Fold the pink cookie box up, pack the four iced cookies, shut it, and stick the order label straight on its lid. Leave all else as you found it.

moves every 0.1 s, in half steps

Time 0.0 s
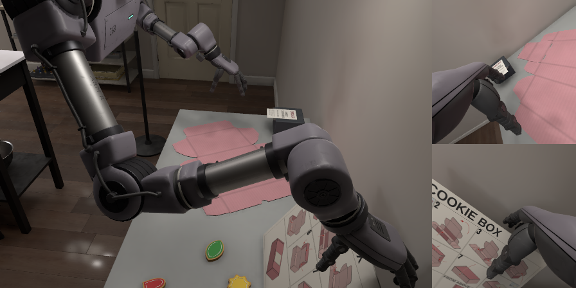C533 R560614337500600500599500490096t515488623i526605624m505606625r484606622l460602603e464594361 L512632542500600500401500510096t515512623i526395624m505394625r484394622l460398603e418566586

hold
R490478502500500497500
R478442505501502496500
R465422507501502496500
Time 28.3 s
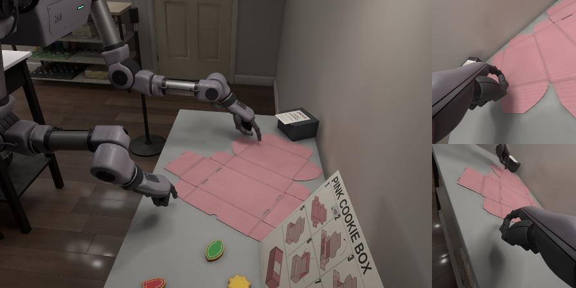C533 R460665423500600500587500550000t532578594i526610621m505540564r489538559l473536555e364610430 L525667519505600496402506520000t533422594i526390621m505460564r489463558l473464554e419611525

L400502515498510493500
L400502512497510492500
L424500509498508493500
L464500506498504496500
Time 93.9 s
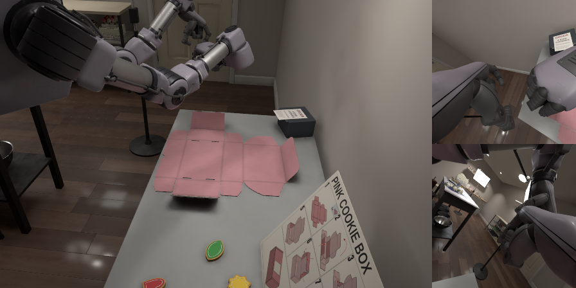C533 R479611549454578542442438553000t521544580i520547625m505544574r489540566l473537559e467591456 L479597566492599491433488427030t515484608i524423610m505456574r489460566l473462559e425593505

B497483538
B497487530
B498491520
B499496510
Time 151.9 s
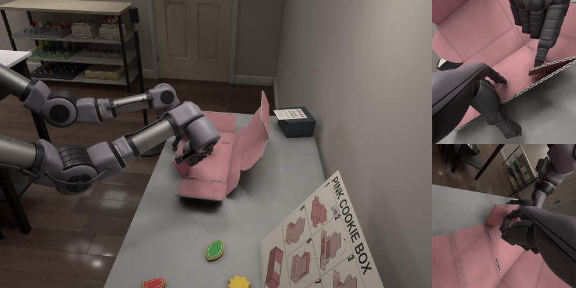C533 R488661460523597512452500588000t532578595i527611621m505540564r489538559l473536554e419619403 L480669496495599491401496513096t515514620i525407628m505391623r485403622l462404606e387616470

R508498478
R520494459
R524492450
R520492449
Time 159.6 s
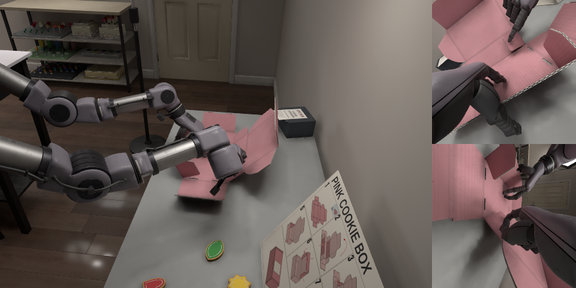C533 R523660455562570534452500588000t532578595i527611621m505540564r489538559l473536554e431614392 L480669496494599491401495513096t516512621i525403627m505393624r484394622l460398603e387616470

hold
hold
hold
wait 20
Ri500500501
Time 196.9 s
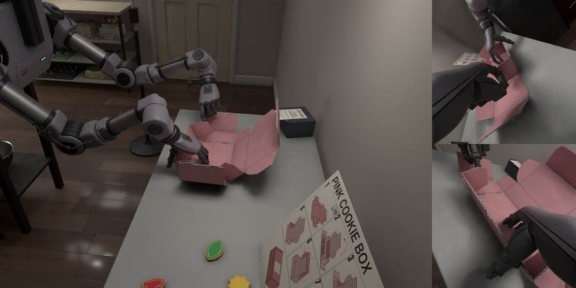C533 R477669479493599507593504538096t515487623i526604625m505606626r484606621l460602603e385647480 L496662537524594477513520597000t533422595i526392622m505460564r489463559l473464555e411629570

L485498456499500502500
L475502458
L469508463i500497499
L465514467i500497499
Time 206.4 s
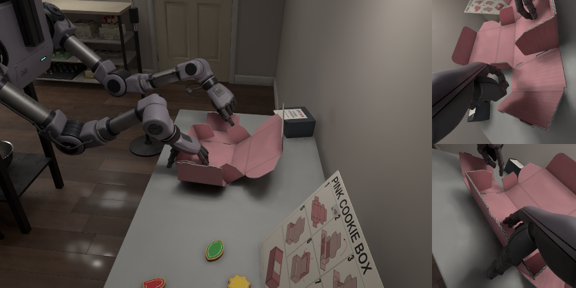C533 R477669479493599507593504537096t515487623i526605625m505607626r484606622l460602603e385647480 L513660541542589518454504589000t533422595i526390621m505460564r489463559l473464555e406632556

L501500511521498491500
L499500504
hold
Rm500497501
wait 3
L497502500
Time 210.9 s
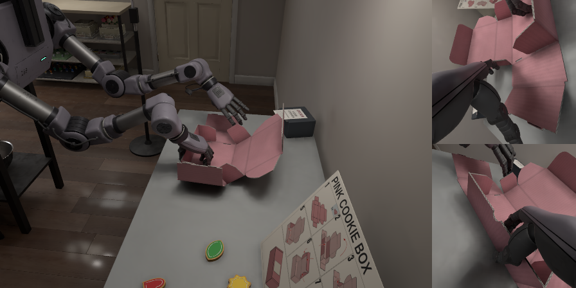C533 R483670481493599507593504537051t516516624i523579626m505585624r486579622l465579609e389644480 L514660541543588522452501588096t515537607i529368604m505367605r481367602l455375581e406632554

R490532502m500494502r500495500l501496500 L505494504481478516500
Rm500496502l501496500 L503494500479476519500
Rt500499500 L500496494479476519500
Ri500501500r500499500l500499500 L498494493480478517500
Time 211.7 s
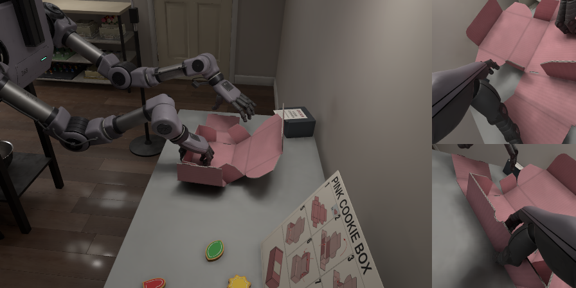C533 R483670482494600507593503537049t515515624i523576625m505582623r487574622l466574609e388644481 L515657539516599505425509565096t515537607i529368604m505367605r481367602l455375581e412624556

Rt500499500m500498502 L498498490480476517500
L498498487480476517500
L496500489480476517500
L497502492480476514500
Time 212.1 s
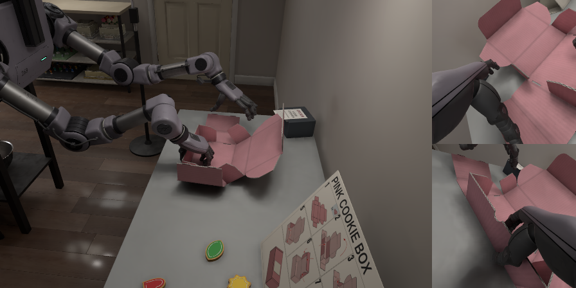C533 R483670482494600507593503538050t515514624i523576625m505582623r487574622l466574609e388644481 L515656535502599489412507547096t515537607i529368604m505367605r481367602l455375581e414621556

L498502493480476514500
L498502490480476517500
L497502492483478514500
L497504495487482510500
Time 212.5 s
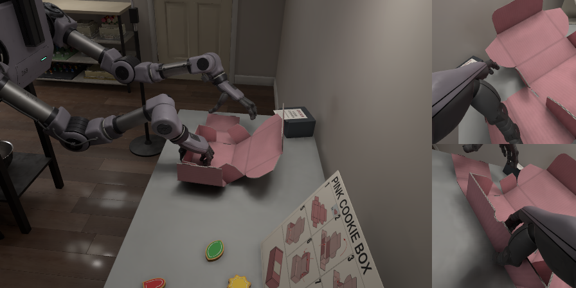C533 R483670482494600507593503538050t515514624i523576625m505582623r487574622l466574609e388644481 L516656533494596474404502529096t515537607i529368604m505367605r481367602l455375581e415619557

L493520489492490506500
L493540478
L489554470502502501500
L489558467
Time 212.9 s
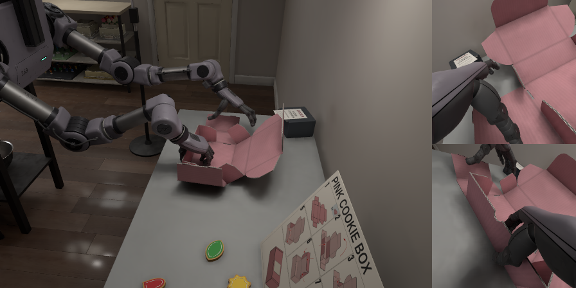C533 R483670482494600507593503537050t515514624i523576625m505582623r487574622l466574609e388644481 L515663528492595471403500525096t515537607i529368604m505367605r481367602l455375581e415619555

L489554467
L486542467503502500500
L482526466500504503500
L479506469495504506500
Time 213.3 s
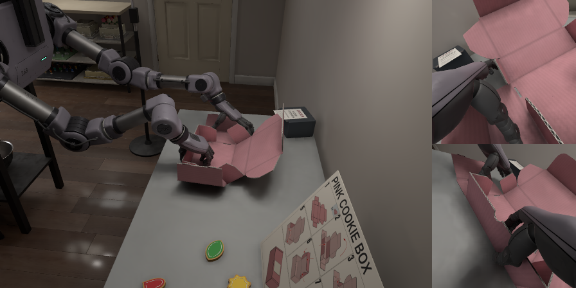C533 R483670482494600507593503538050t515514624i523576625m505582623r487574622l466574609e388644481 L514671522492596472404499527096t515537607i529368604m505367605r481367602l455375581e414618552

L479494482484502510500
L474488491473500513500
L471488497467502517500
L471488497464502517500
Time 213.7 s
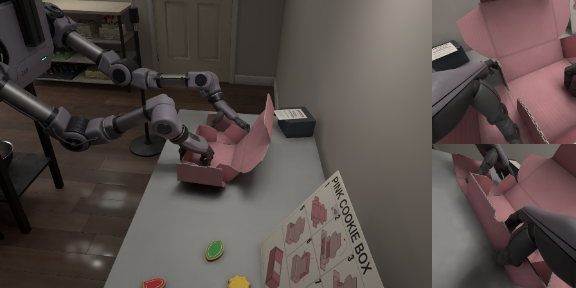C533 R483670481494600507593503537050t515514624i523576625m505582623r487574622l466574609e388644481 L509668518483588455404495527096t515537607i529367604m505367605r481367602l455375581e413621555

L473486498464502517500
L472486499466502518500i500500501
L469482500472496523500
L466478497482490530500
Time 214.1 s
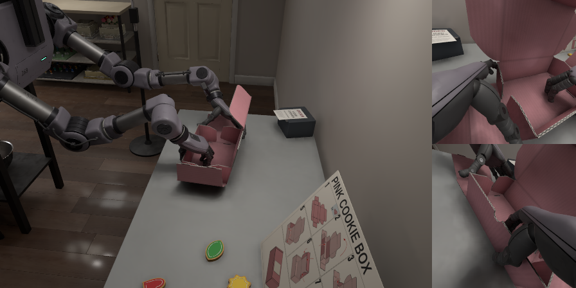C533 R483670481494600507593503537050t515514624i523576625m505582623r487574622l466574609e388644480 L505665517474573437405490528096t515537607i529367604m505367605r481367602l455375581e412625560

L471484497492490525500
L484494497i500502502
hold
Li500503502
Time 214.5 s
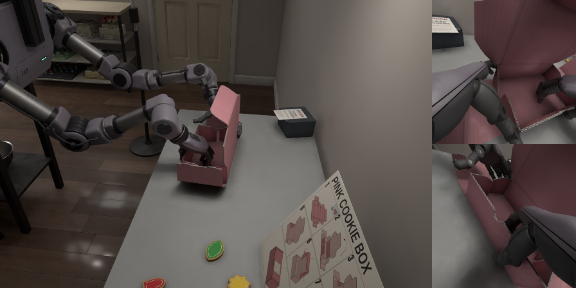C533 R483670481494600507593503537050t515514624i523576625m505582623r487574622l466574609e388644481 L501661516468566431405479524096t515537607i529366604m505367605r481367602l455375581e411627560

hold
L492504493500494500500i500504502
L487504484497482500500
L486506480495478496500
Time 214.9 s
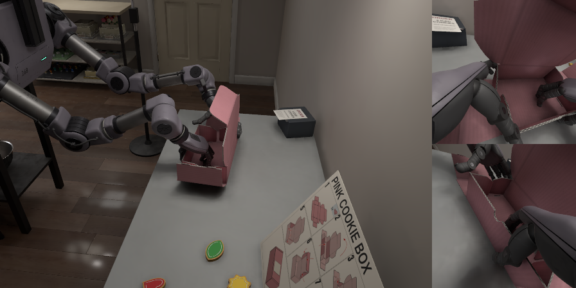C533 R483670481494600507593503537050t515514624i523576625m505582623r487574622l466574609e388644481 L500661514475565428403479515096t515537607i529368604m505367605r481367602l455375581e408630558

L487512484496482489500
L489512488498490490500
hold
L491512495500500494500t496499500
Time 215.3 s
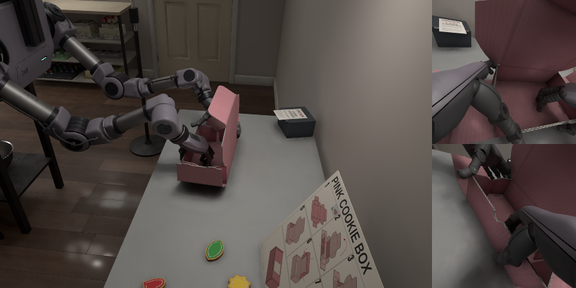C533 R483670482494600507593503537050t515514624i523576625m505582623r487574621l466574609e388644481 L500661513482565426402483509096t519538606i529368604m505367605r481367602l455375581e403635555

Lt495499500
Lt494499500
R489520501499500507500 Lt493499500
R496504499500500503500 Lt492499500
R498496499500500500500t500497501i500505502m500502503r500504501l499503500
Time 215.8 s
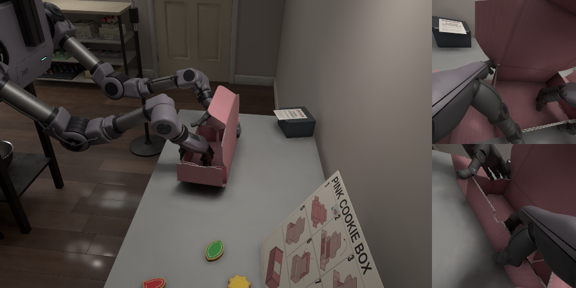C533 R484670481495600507593502537051t516513624i523578625m505581624r487574622l466575609e388645480 L500661513482565426402483509096t518538606i529368604m505367605r481367602l455375581e403635555

R498494499t499487501i501513502m500512502r499514502l498511499 L491512495t492499500
R497490500t500480500i502522500m500521501r498528501l496521497 Lt492499500i500502502
R494486500t500479498i502522498m500520500r498522500l495521495 Lt492499500
R494470500t500484497m500514499r498516498 Lt492499500
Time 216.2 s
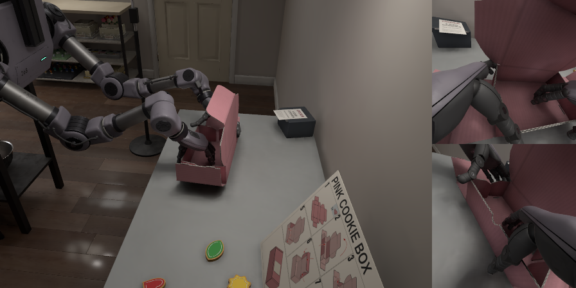C533 R483667482495600507593502537091t515494625i525599626m505599626r485599623l462595607e389644481 L500661513482565426402484509096t517538606i529367604m505367605r481367602l455375581e403635555

R494446500i501506498r499508498l498507496 Lt492499500
R496428499t500498499 Lt491499500
R496424499
R496444499
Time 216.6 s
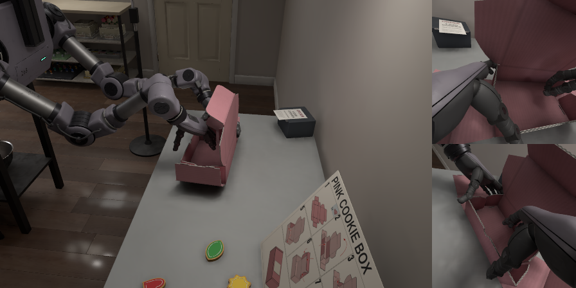C533 R483651482495600507593502537096t515487623i526601626m505606625r484606622l461599605e393640482 L500661513482565426402484509096t516538607i529367604m505367605r481367602l455375581e403635555

R497476500
Lt492499500
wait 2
Lt491499499
R497502497
R495504496
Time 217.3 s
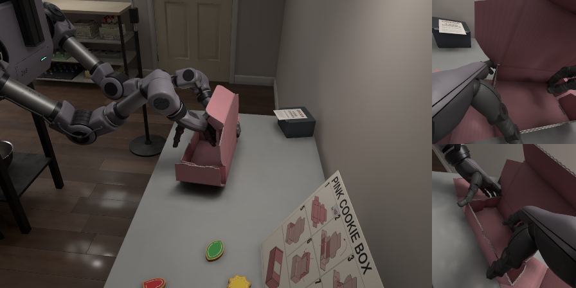C533 R483650482495600507593502537096t515487622i525601626m505606625r484606622l461599605e394639482 L500661513482565426402484509096t515538606i529368604m505367605r481367602l455375581e403635555

Li500503502
hold
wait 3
Rr501493501l500502499
Rr503465497l503485505
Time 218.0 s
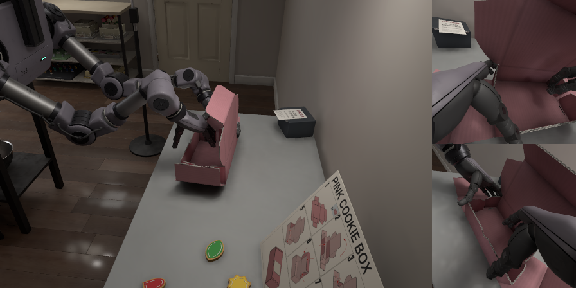C533 R482650481495600507593502537096t515487622i525601626m505606625r484605622l461599605e394639482 L500661513482565426402483509096t515538606i529368604m505367605r481367602l455375581e403635555

Rr505443477l510454498
Rr504446452l512440472 Lt492498500
Rr502471450l508457452
Rl502487461
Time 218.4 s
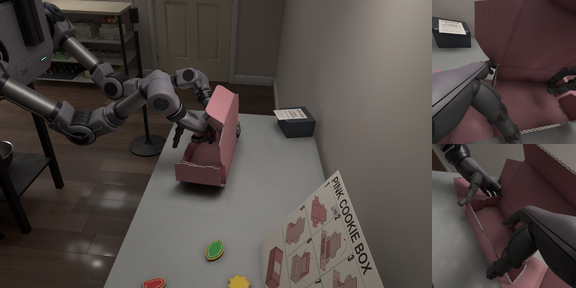C533 R482650481495600507593502537096t515487622i525601626m505606625r489540572l474536572e394639482 L500661513482565426402483509096t515538606i529368604m505367605r481367602l455375581e403635555

Rl499501481
Rr500499497l500501493
Li500502502
Rr500500499
hold
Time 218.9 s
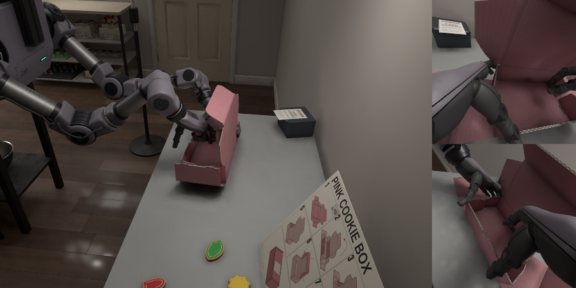C533 R482650481495600507593502537096t515487623i526601626m505606625r489540566l473537560e394639482 L500661513482565426402483509096t515538606i529368604m505367605r481367602l455375581e403635555

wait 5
Li500503501
hold
hold
hold
hold
Li500502502
hold
hold
hold
Lt491497501
hold
Li500502502
R496494486501494498500t500510502i500499500m500497500
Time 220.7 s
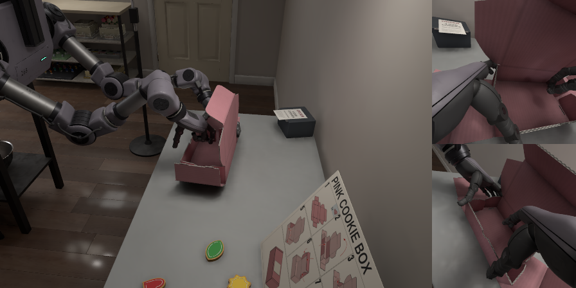C533 R482650481495600507593502538096t515488623i526602626m505606625r489540566l473537560e394639482 L500661513482565426402483509096t515538606i529368604m505367605r481367602l455375581e403635555

R497482458505484491500t500513502i500496500m500494500
R498472432509476487500t500515501i499493499m500491500
R497470424510474485500t500512500i500495498m500489500 Lt492497501
R495466422510474485500t500511500m500489500
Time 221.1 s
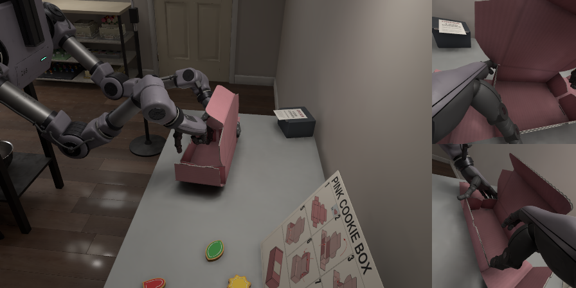C533 R483644467503599513584490553073t515505624i525592626m505594625r489540566l473537560e395640465 L500661513482565426402483509096t515538606i529368604m505367605r481367602l455375581e403635555

R494468421510472485500t500508500i500496499m500489500
R493472423510472485500t500508500i499493500m500489500
R490476423510474485500t500506500i499490500m500489500
R488482424510476485500i499489500m500495500
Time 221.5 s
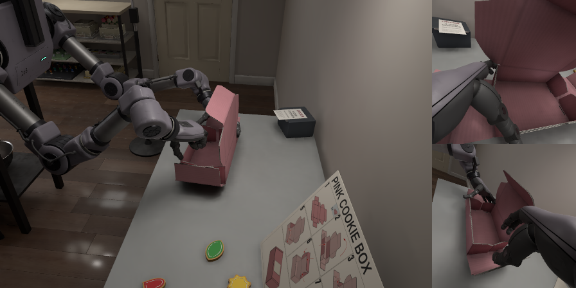C533 R482638451511597521570477568053t515514624i524583625m505581625r489540566l473537560e394637442 L500661512482565426402483509096t515538606i529368604m505367605r481367602l455375581e403635555

R489492427510476485500t500503500i499495500m500495500
R489502427511476484500t500499500i500500501m500499500
R490510426513476482500t500504500i500499500m500496500r500500499l500500499
R489516427513480482500t500499500m500499500r500499500
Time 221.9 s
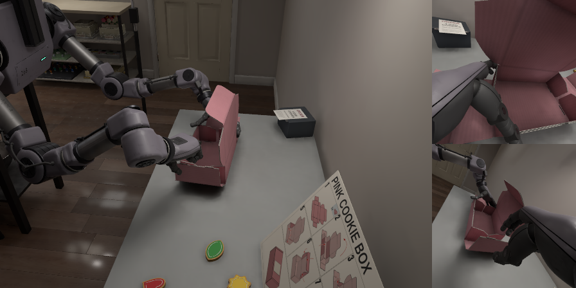C533 R480638435519593532553463577047t515516624i523580626m505577625r489540566l473537559e389630424 L500661512482565426402483509096t515538606i529368604m505367605r481367602l455375581e403635555

R490516441510486485500t500501500i500499500m500499500r500499500
R491514461509492489500i500498500r500500501
R494508482l500500501
hold
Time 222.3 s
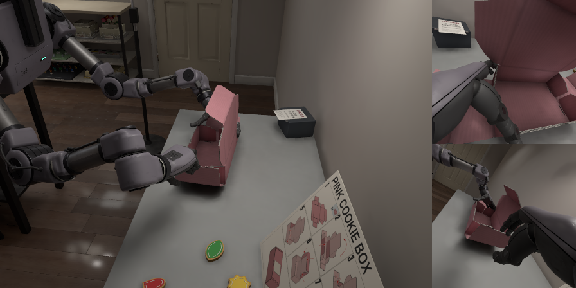C533 R480640428523590538546456577046t515516624i523578625m505577625r489540566l473537559e387627417 L500661512482565426402483509096t515538606i529368605m505367605r481367602l455375581e403635555

hold
hold
R498526496508488497500
R499548492519478493500
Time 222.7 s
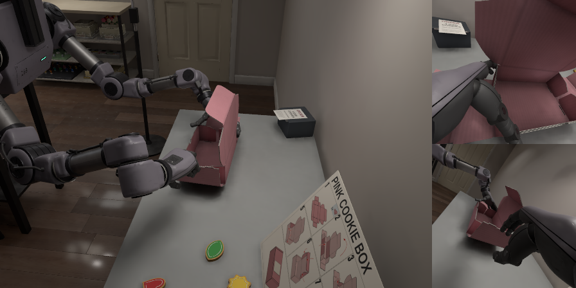C533 R480642428522589541543454578046t515516624i523577625m505577625r489540566l473537560e388626418 L500661512482565426402483509096t515538606i529368604m505367605r481367602l455375581e403635555

R498548496525478490500 Li500502501
R496540505523482488500
R497538516516490490500
R500538524510498495500
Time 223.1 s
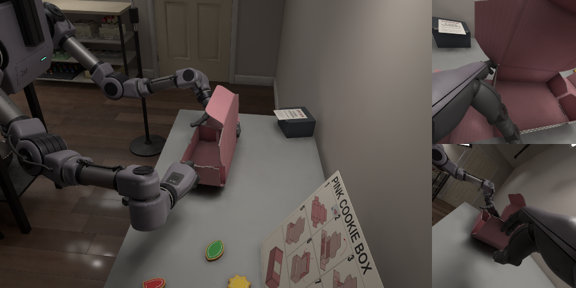C533 R480651430523579558528438573046t515516624i523577625m505577625r489540566l473537560e394620419 L500661512482565426402483509096t515538606i529368604m505367605r481367602l455375581e403635555

R502534531507500498500
R504522535507500498500
R507504538508500497500
R506492542508500497500
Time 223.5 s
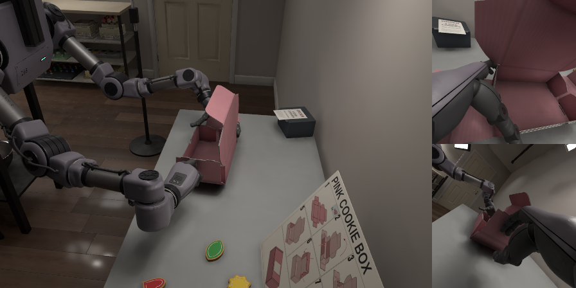C533 R481654438525574563527433569045t515516624i523575625m505576625r489540566l473537560e394624423 L500661512482565426402483509096t515538606i529368604m505367605r481367602l455375581e403635555

R506486545507500498500
R507488553i500504501
R510492562500500500500i501508501m500506501 Lt493497502
R512494566496500502500i501511501m500510502 Li499505504
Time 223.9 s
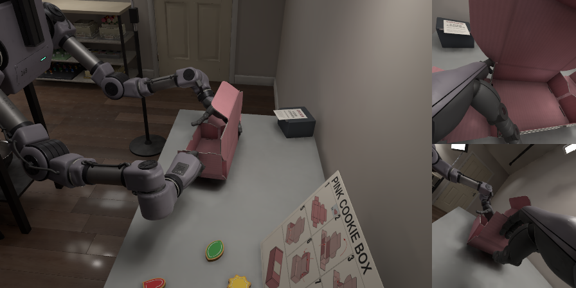C533 R483651446526572564527431567035t515516624i522566624m505566622r489540566l473537560e392629425 L501661515484565426402483507096t515538607i530363599m505364604r481367602l455375581e403635556

R512500569490498505500i501513502 Li499507506
R514506573485496505500t500501500i501517502m500516504 Lt494497501i499510510m500504503
R511510554481492507500i501510501m500505501 Li499509508
R510508535478486507500m500498500
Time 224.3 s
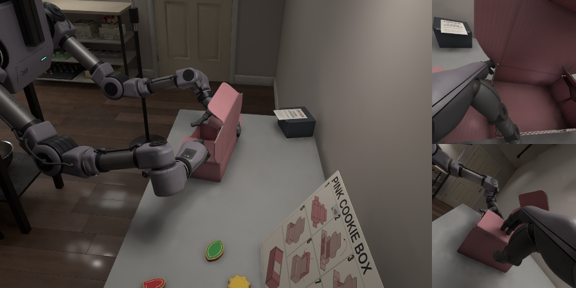C533 R486652459520579557526439575049t515517624i524583626m505580626r489540566l473537560e394632433 L500661513483565426402483508096t515538606i529368604m505367606r481367602l455375581e403635555

R512510526475480508500i500498500m500496500
R510512525478476507500i499494500m500497500 Lm500500499
R504508514485484505500i499493500m500498500
Rm500499500
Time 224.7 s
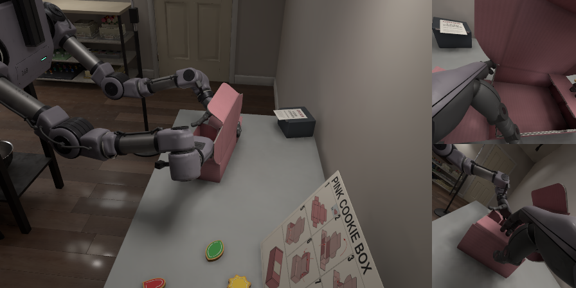C533 R488654463510587549517450585045t515517624i523578626m505576625r489540566l473537560e405622441 L501661513483565426402483509096t515538606i529369605m505367605r481367602l455375581e403635555

Rm500499500
Li499505503
hold
R492504503500502500500 Li499504502
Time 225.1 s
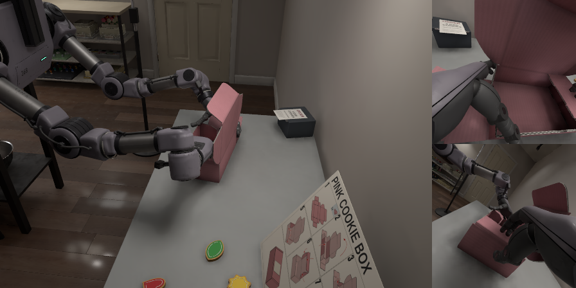C533 R488654463510587548517451585044t515517624i523576626m505576625r489540566l473537560e405622441 L500661513482565426402483509096t515538606i529369605m505367605r481367602l455375581e403635555

R477504515500510500500
R468506522495514503500t500502500i500496499
R475510520484510507500i500497499 Li500502502
R491512513474504509500t500507499i500495499m500496499r500500498l500500498
